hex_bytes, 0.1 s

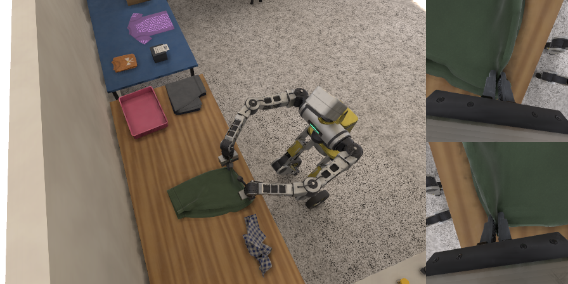R 17 1570 775, 8 98 -18, -91 -1 -42, 7. L 104 1563 600, -11 97 23, 91 0 43, 7. Base. Camera 2393, -5 85 52, 100 5 0

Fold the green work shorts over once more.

81376C7CC7F680180EF468038927CC8157FC814F17800800800
